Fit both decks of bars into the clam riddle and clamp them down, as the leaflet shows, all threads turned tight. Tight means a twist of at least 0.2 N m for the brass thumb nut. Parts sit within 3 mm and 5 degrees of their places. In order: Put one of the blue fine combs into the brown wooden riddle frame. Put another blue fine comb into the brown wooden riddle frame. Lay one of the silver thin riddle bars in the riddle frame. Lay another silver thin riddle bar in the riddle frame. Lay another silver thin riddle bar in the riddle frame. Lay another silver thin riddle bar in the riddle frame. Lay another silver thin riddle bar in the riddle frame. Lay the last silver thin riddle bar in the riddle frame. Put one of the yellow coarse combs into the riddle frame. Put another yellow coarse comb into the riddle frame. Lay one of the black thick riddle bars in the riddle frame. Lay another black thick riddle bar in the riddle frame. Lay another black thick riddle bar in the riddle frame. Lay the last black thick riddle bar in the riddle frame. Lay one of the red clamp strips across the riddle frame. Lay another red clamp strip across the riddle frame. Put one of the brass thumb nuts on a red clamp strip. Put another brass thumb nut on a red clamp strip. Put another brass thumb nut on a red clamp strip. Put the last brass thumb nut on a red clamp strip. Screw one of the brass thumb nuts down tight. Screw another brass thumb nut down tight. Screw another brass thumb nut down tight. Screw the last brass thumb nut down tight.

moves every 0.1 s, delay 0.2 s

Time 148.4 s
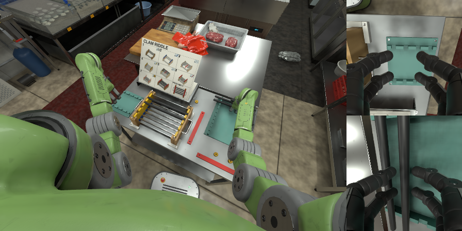C560 R608688379519591537459542419022t519481647i518519647m482519647r482481647e568627282 L407654370500600500411500545034t518525647i518475647m482476646r482525647e436607300 E513560

R500499498
hold
hold
hold
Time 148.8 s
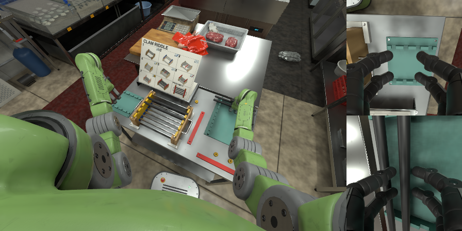C560 R608690379519591538459542419022t519481647i518519647m482519647r482481647e569626283 L407654370500600500411500545034t518525647i518475647m482476646r482525647e436607300 E513560

Rt500506500i500494500m500494500r500506500
hold
Rt500502499i500497499m500497499r500503499
Rt500505498i500492497m500492497r500508497
Rt500508496i500488495m500488495r500512495
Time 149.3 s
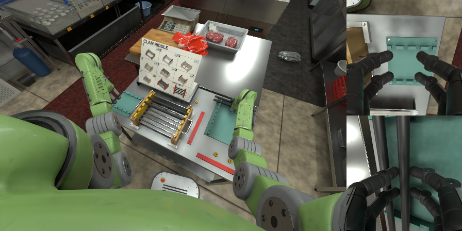C560 R608690379519591538459542419014t519486647i518515647m482515647r482485647e568626283 L407654370500600500411500545034t518525647i518475647m482476646r482525647e436607300 E513560

Rt500510496i500486494m500486494r500514494
R500499499t500511496i500485494m500484494r500515494
Ri500485494m500484494
Ri500484494r500516494
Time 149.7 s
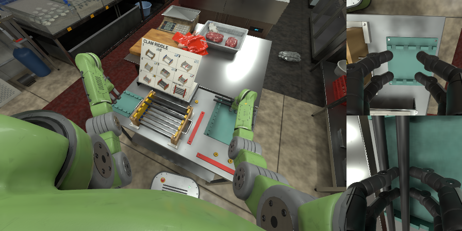C560 R608690379519591538459542419011t519487646i518514646m482514646r482487646e568626283 L407654370500600500411500545034t518525647i518475647m482476646r482525647e436607300 E513560

R499493499t500510496i500485494m500485494r500515494
R498481498t500509496i500487494m500487494r500513494
R487474496t500508497i500488495m500488495r500512495
R469475492t500507497i500489496m500489496r500511496
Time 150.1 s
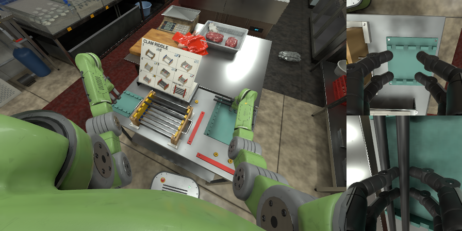C560 R608688379519591538459542419010t519487646i518514646m482513646r482487646e568626283 L407654370500600500411500545034t518525647i518475647m482476646r482525647e435607300 E513560

R456478490499500501500i500490496
R451478489m500490496r500510496
R450479489498500500500
R450480489
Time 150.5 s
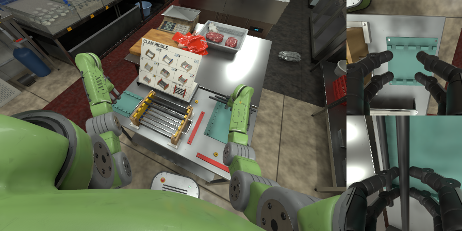C560 R591676375519591538459542419011t519487646i518514646m482514646r482487646e561630277 L407654370500600500411500545034t518525647i518475647m482476646r482525647e436607300 E513560

R451480489499500501500
R450481488499500502500
R449481488498500501500
R449483488
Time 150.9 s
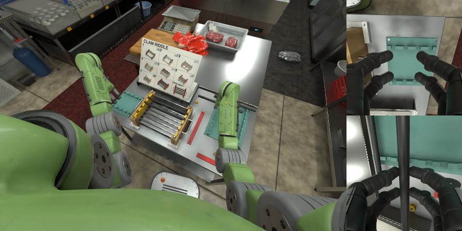C560 R570668371518591536458541419011t519487646i518514646m482514646r482487646e553631273 L407654370500600500411500545034t518525647i518475647m482476646r482525647e436607300 E513560

R449485489499500501500
R448487488
R447489488498500501500e482499502
R447494488
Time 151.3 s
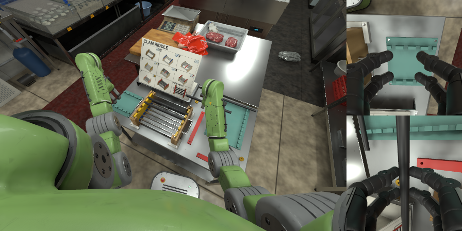C560 R550662367518592535458540418011t519487646i518514646m482514646r482487646e547630272 L407654370500600500411500545034t518525647i518475647m482476646r482525647e436607300 E513560

R447498488
R448501488499500501500
R448505487
R448506488499499502500
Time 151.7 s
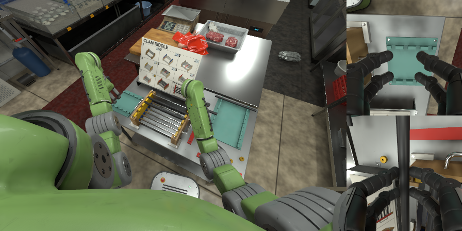C560 R527659362518592534458538418011t519487646i518514646m482514646r482487646e539629272 L407654370500600500411500545034t518525647i518475647m482476646r482525647e436607300 E513560

R448507488
R448506487499500501500
R448506487499500501500
R449506488499500501500
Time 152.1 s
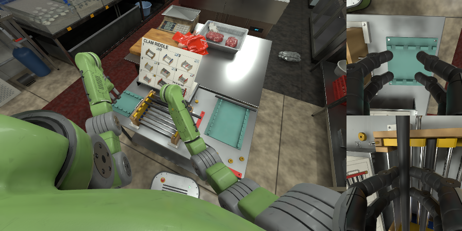C560 R504663357517593532458536417011t519487646i518514646m482514646r482487646e531628272 L407654370500600500411500545034t518525647i518475647m482476646r482525647e436607300 E513560

R455505489499500501500
R465504491
R478502494
R491500496
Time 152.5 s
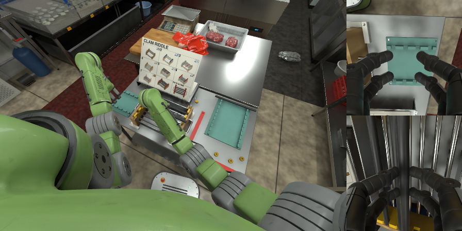C560 R483665352517594531457535417011t519487646i518514646m482514646r482487646e521625274 L407654370500600500411500545034t518525647i518475647m482476646r482525647e436607300 E513560

hold
R502499499500499501500
hold
R501499499500500501500
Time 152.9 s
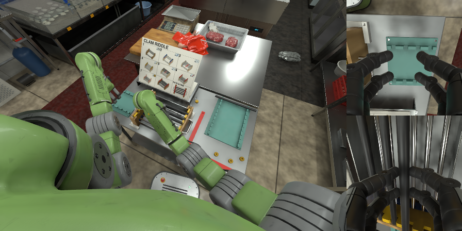C560 R479666351516594531457535416011t519487646i518514646m482514646r482487646e518624274 L407654370500600500411500545034t518525647i518475647m482476646r482525647e436607300 E513560

hold
hold
hold
hold
R501498499
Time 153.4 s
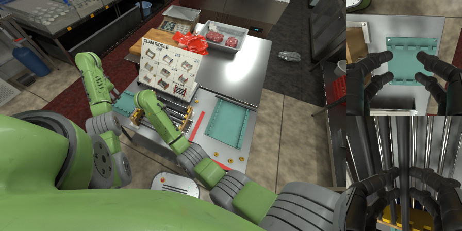C560 R479666351515594531457534416011t519487646i518514646m482514646r482487646e518624274 L407654370500600500411500545034t518525647i518475647m482476646r482525647e436607300 E513560

hold
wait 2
R502505498
R502510498
R502512499
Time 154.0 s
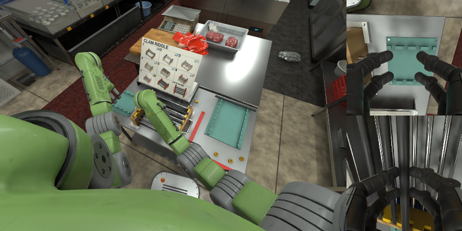C560 R479666352515594531457534416011t519487646i518514646m482514646r482487646e518624274 L407654370500600500411500545034t518525647i518475647m482476646r482525647e436607300 E513560

R501510499
R500509499500500500500
R500508499
R501505498
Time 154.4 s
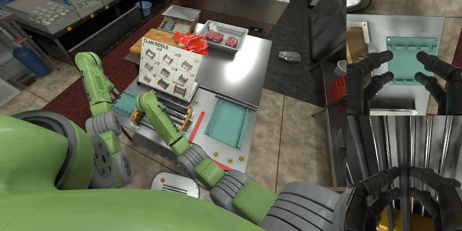C560 R480671351515594531457534416011t519487646i518514646m482514646r482487646e519625273 L407654370500600500411500545034t518525647i518475647m482476646r482525647e436607300 E513560

hold
hold
hold
Rt500504499i500495498m500494498r500506498
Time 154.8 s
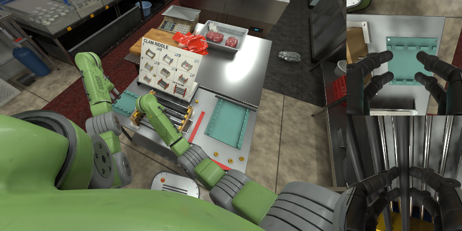C560 R480673351515594530457534416011t519487646i518514646m482514646r482487646e519626273 L407654370500600500411500545034t518525647i518475647m482476646r482525647e436607300 E513560

Rt500501500i500499500m500499500r500501500
Rt500499500i500501500m500501500r500499500
Rt500498500i500501500m500501500r500498500
Rt500498500i500502500m500502500r500498500
Rt500497500i500503500m500503500r500497500
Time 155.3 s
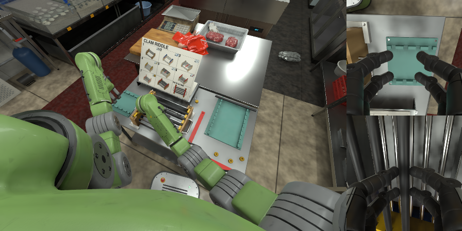C560 R480673351515594531457534416015t519485647i518516647m482516647r482485647e519626273 L407654370500600500411500545034t518525647i518475647m482476646r482525647e436607300 E513560

Rr500497500
Rt500498500
hold
Rt500499500r500499500
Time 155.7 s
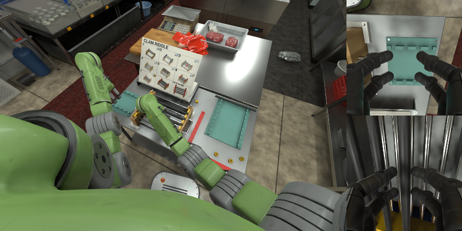C560 R480673351515594531457534416020t519482647i518518647m482518647r482482647e519626273 L407654370500600500411500545034t518525647i518475647m482476646r482525647e436607300 E513560

R501493498
R501480496
R512474498
R532478504500500499500
R547484509501500499500
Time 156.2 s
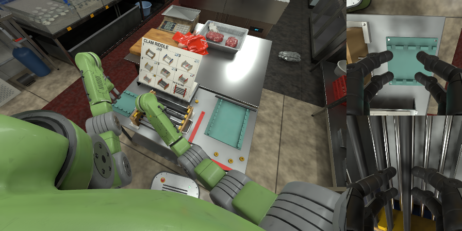C560 R480669351515594531457534416021t519481647i518519647m482519647r482481647e519625273 L407654370500600500411500545034t518525647i518475647m482476646r482525647e436607300 E513560

R553488512
R555490513
R554491513501501499500
R554492512
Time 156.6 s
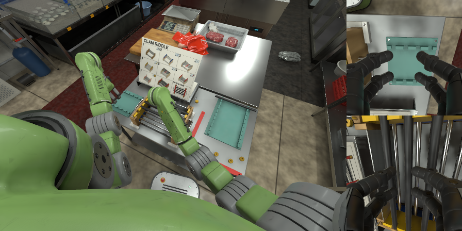C560 R500661355515594532458535416021t519481647i518519647m482519647r482481647e529627272 L407654370500600500411500545034t518525647i518475647m482476646r482525647e436607300 E513560

R554493512501500498500
R554495512
R555499512501500499500
R555504512
